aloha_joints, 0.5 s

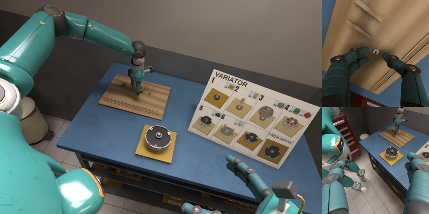R joints 63 52 -16 99 125 -90 50, 403 -97 330, -25 83 -50, 97 25 -5, 126, tips 0 -75 146, 12 74 147, -12 74 147. L joints 83 85 -92 86 -81 66 -80, 470 476 48, 3 4 -100, -14 -99 -4, 29, tips 0 23 146, 12 -22 147, -12 -23 147. Torso joints 480. Base. Camera 209 -135 687, 38 54 -75, 89 -44 14
[1.443, 1.479, -1.607, 1.506, -1.413, 1.155, -1.402, 0.23, 0.000, 0.023, 0.146, 0.012, -0.022, 0.147, -0.012, -0.023, 0.147, 1.108, 0.906, -0.281, 1.726, 2.179, -1.571, 0.877, 1.00, 0.000, -0.075, 0.146, 0.012, 0.074, 0.147, -0.012, 0.074, 0.147, 0.480, 0.000, 0.000, 0.000]

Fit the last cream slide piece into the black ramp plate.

[1.425, 1.474, -1.615, 1.516, -1.425, 1.133, -1.266, 0.14, 0.000, 0.019, 0.144, 0.012, -0.017, 0.146, -0.012, -0.019, 0.145, 1.108, 0.906, -0.281, 1.726, 2.179, -1.571, 0.877, 1.00, 0.000, -0.075, 0.146, 0.012, 0.074, 0.147, -0.012, 0.074, 0.147, 0.480, 0.000, 0.000, 0.000]
